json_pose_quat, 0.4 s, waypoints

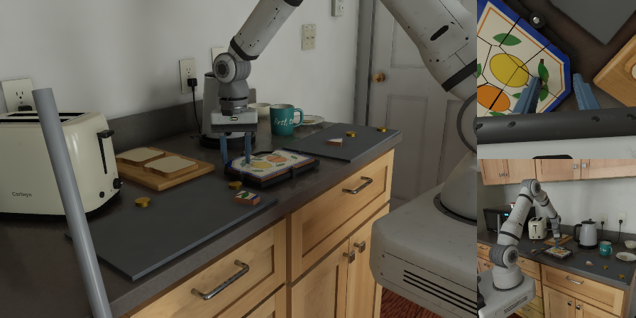R 581 140 37, 0 0 -100, 67 74 0, 46. Base. Camera -167 722 351, 75 -59 -32, -63 -78 -4
{"arm": {"position": [0.581, 0.140, 0.037], "rotation": [0.002, 0.358, 0.934, -0.001], "gripper": 0.046}, "base": [0.000, 0.000, 0.000]}

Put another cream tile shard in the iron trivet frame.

{"arm": {"position": [0.581, 0.140, 0.041], "gripper": 0.043}}
